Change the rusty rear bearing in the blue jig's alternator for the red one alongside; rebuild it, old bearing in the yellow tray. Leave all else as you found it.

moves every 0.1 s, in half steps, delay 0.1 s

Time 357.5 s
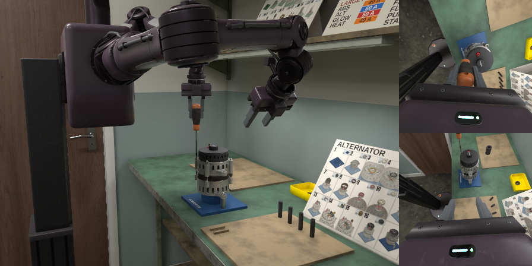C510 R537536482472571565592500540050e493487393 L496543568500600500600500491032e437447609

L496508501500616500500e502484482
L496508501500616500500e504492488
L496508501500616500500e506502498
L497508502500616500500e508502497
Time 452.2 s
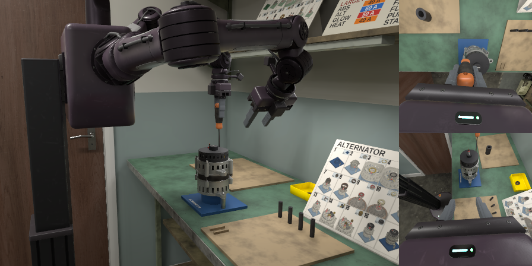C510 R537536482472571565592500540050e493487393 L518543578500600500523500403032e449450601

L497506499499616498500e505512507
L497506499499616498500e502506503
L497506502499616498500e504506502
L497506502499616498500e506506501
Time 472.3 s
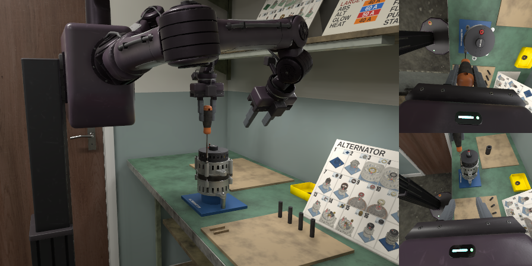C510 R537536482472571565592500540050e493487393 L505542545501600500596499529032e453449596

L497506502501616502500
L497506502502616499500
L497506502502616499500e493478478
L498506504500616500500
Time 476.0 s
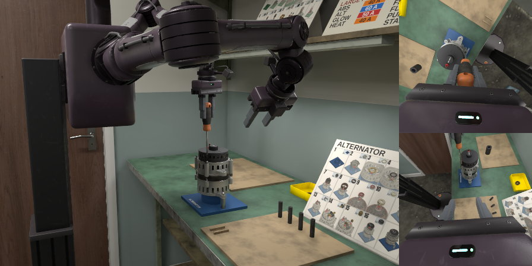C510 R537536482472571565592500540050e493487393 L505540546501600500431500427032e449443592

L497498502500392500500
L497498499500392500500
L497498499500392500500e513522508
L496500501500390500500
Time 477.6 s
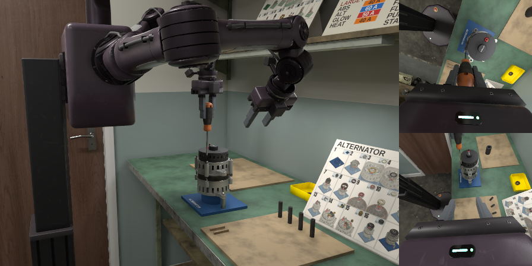C510 R537536482472571565592500540050e493487393 L505540545500600500573500568032e454451597

hold
L496504501
L496510501
L496514501
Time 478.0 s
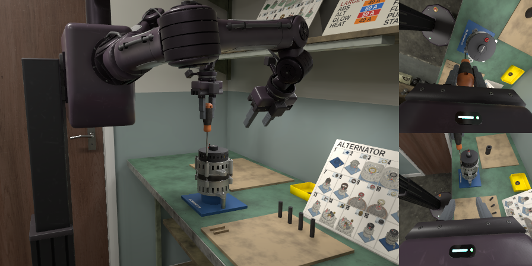C510 R537536482472571565592500540050e493487393 L505541546500600500573500568032e454451597

L496512501499508498500
L496508501500548500500e499490491
L496506501500590500500e495478482
L494506502500610500500
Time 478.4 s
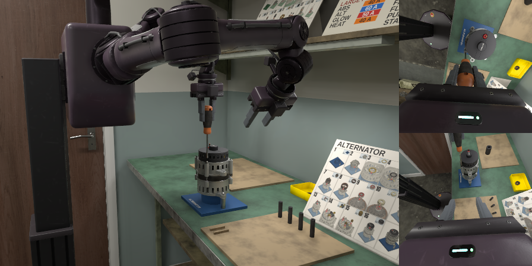C510 R537536482472571565592500540050e493487393 L505542546501600500583500556032e454451597

L495506503500616500500
L497506502501616502500e495480479
L497506502501614502500
L497506502502616499500e495476475
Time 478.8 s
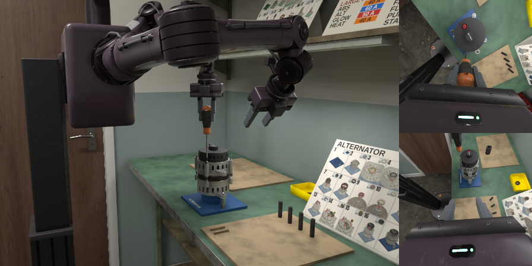C510 R537536482472571565592500540050e493487393 L505542546500600500594500465032e451446594

L495506503502616499500
L497506502502616499500
L497506502502614499500e492478471
L497506502500614500500
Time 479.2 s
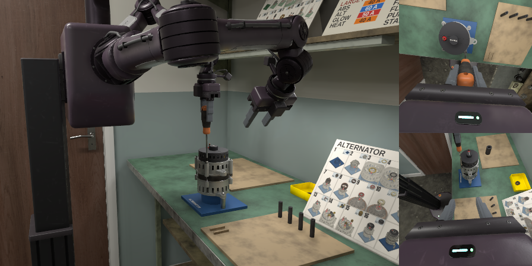C510 R537536482472571565592500540050e493486393 L505542546500600500534500406032e449440589

L497506502500616500500
L497506502502616499500e493480466
L497506502502616499500e497486475
L497506502500616500500
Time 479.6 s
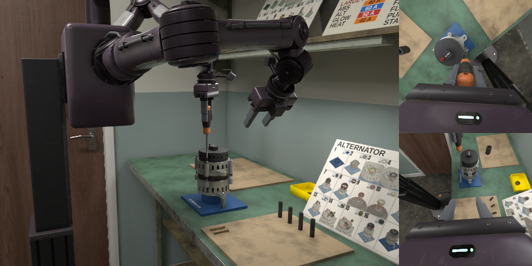C510 R537536482472571565592500540050e493486393 L505542546500600500451500413032e446435583

L497506502500616500500e505502494
L496506501500616500500e508508502
L497506502500614500500e506504498
L497506502500614500500e506504498
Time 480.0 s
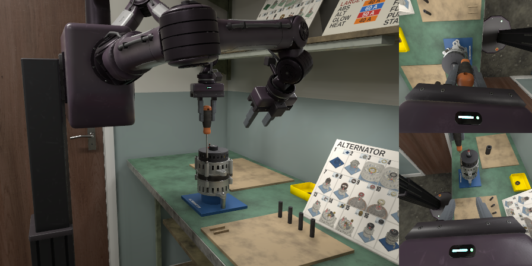C510 R537536482472571565592500540050e493486393 L505542546500600500404500471032e446434582

L496506501500616500500e506504498
L496506501500616500500e508504497
L496506501500608500500
L496506501500568500500
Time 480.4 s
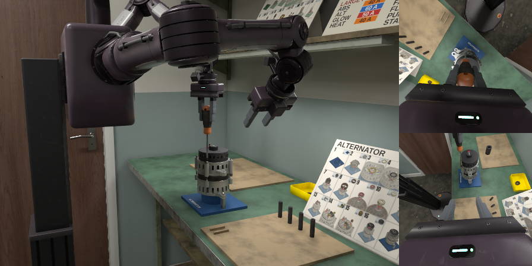C510 R537536482472571565592500540050e493486393 L505543546501600500422500562032e446434581

hold
hold
hold
L497496502498496501500
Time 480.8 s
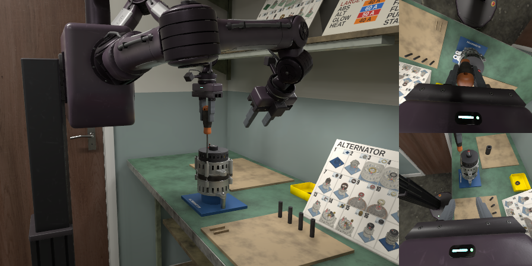C510 R537536482472571565592500540050e493486393 L505543546501600500435500576032e445433580

L497488502498488501500
L496484501500474500500
L496486501500460500500
L496492501500432500500
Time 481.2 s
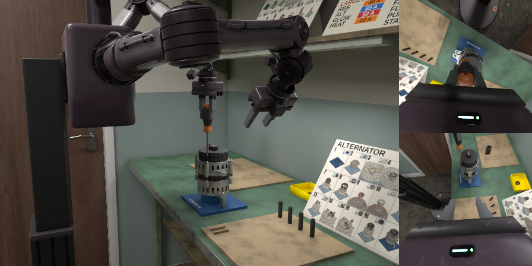C510 R537536482472571565592500540050e493486393 L505541546500600500425500566032e444433581

L496496501500406500500
L497498502500394500500
L498498501499390498500
L498500501499392498500
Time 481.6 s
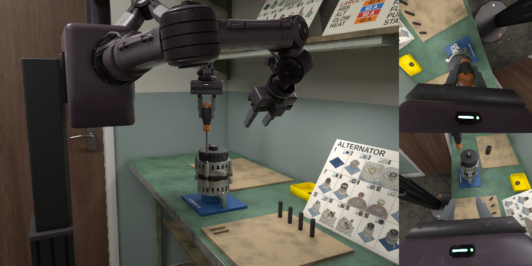C510 R537536482472571565592500540050e493486393 L505540546500600500400500501032e446436586

L496500501500392500500e516520516
L496498501500392500500
L496498501500392500500
L496500501500392500500
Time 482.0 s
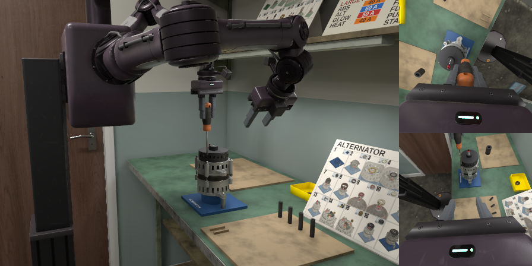C510 R537536482472571565592500540050e493486393 L505540546500600500431500427032e449441591

L497500502500390500500e513522513
L497498502500390500500
L496498501500392500500
L496498501500392500500
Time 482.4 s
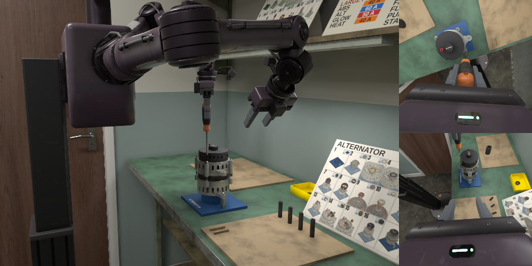C510 R537536482472571565592500540050e493486393 L505540546500600500507500400032e451446595

L496498501500390500500e513522508
L497498502500392500500e509514503
L496500501500392500500e503502498
L496500501500390500500
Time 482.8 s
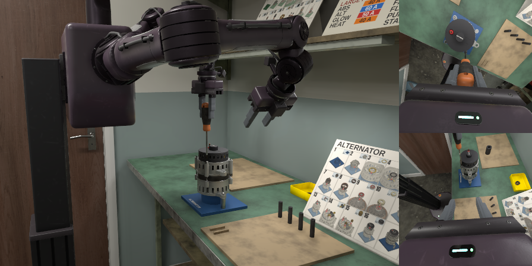C510 R537536482472571565592500540050e493487393 L505540546500600500578500438032e453450598

L496498501500392500500e502498496
L498498501500392500500e502496496
L497498499500390500500e502498496
L496500501500390500500e503502498
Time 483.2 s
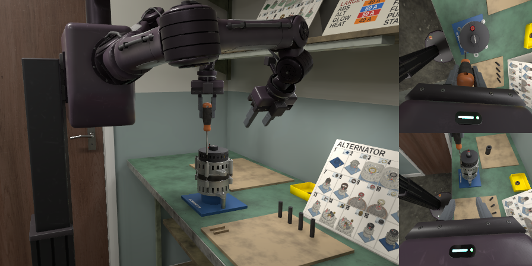C510 R537536482472571565592500540050e493486393 L505540546500600500599500516032e453450597

L496498501500400500500
L496498501499438498500
L497500502499478498500
L497498502500496500500
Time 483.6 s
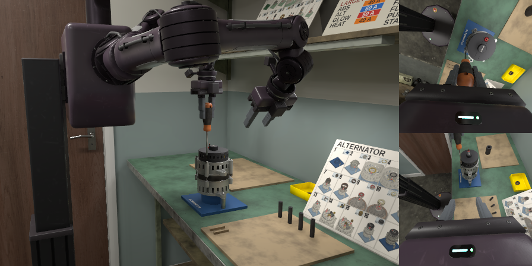C510 R537536482472571565592500540050e493487393 L505540546501600500574500568032e454452598

hold
L496500501
L497506499
L497510499
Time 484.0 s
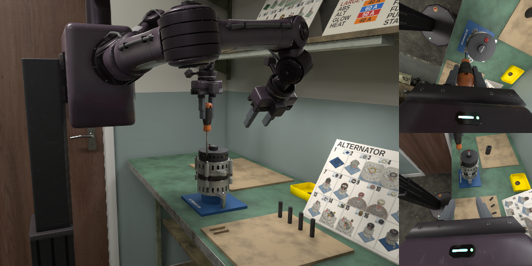C510 R537536482472571565592500540050e493487393 L505540546500600500573500568032e454452598

L496512501e505502497
L496512501500508500500e504500495
L496508501500548500500e502494492
L494506502500590500500e498486487
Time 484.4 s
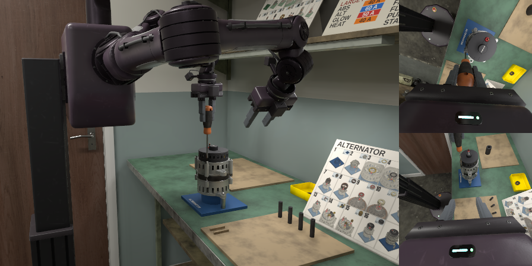C510 R537536482472571565592500540050e493487393 L505543545501600500578499563032e455452598

L494506502500610500500
L497506502501614502500
L497506502501616502500e495478479
L495506503501616502500
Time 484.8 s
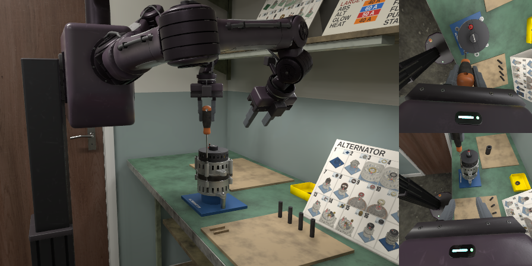C510 R537536482472571565592500540050e493486393 L505543545501600500600499497032e453448596

L495506503500616500500
L495506503500616500500e494478477
L497506502500616500500
L497506502502614499500
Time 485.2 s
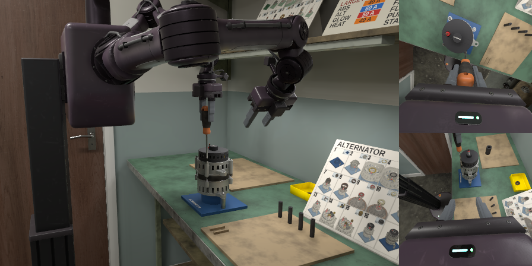C510 R537536482472571565592500540050e493486393 L505543546500600499554499416032e450443592

L496506501502616499500e492478471
L497506502500616500500
L497506502500616500500
L497506502500614500500e492480467
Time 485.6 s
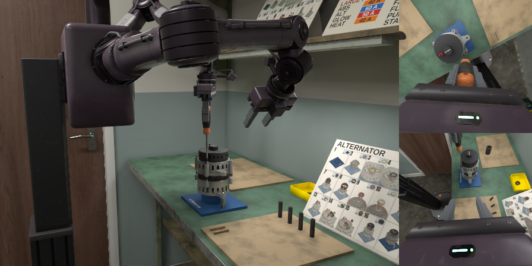C510 R537536482472571565592500540050e493486393 L505543546500600500481500402032e448438586

L496506501500614500500e495484472
L496506501502616499500e501494484
L496506501500616500500e508504497
L497506502500616500500e506504498
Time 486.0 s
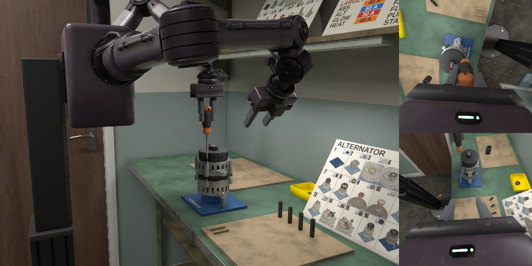C510 R537536482472571565592500540050e493486393 L505543546500600500413501451032e446434581

L497506502500616500500e505502497
L496506501500616500500e508506502
L496506501500616500500
L496506501500606500500
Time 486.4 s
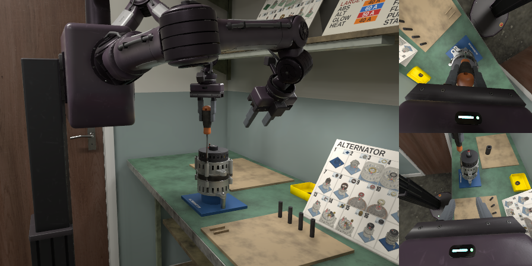C510 R537536482472571565592500540050e493486393 L505543546501600500406500535032e446434581

L496506501500568500500
hold
hold
hold
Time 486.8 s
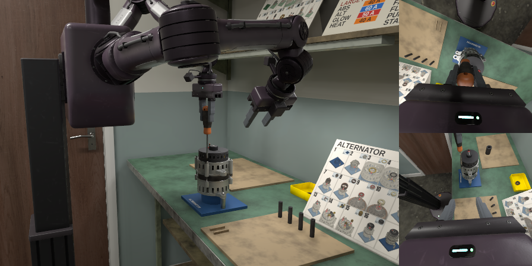C510 R537536482472571565592500540050e493486393 L505543545501600501435500576032e445432578

L495496503498496501500
L495488503498488501500
L496484501500474500500
L496486501500458500500
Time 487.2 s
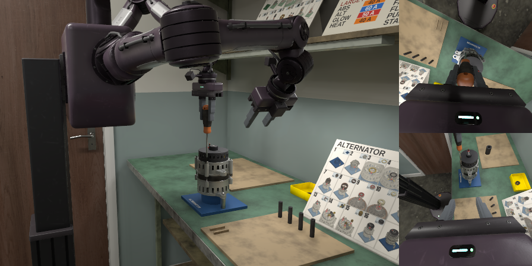C510 R537536482472571565592500540050e493486393 L505541546500600500430500572032e444432579

L494492499500432500500
L497496499500406500500
L498498501499394498500
L498500504499392498500
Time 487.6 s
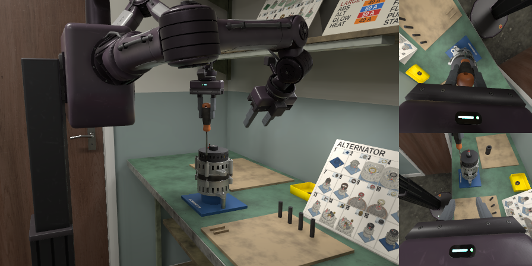C510 R537536482472571565592500540050e493487393 L505540545500600500402500522032e445434583

L497500502500392500500
L496498501500392500500e516522516
L496498501500392500500
L497498499500392500500
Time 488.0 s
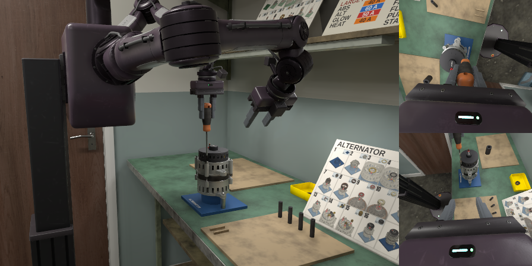C510 R537536482472571565592500540050e493487393 L505540546500600500413500451032e448439589

L497498499500392500500
L497500502500390500500e515520514
L497498502499390498500
L496498501499392498500
